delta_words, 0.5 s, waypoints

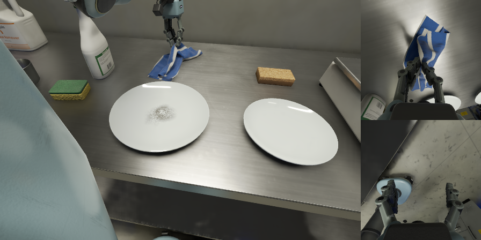R 573 401 -170, 0 100 0, 58 0 -81, 104. L -16 280 661, 10 99 -7, 89 -12 -44, 3. Camera 1240, 0 73 68, 100 0 0

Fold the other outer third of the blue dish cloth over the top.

R right 0 L left 9 down 33 away 11 tipnear 3 ccw 8 tipright 7 close 3
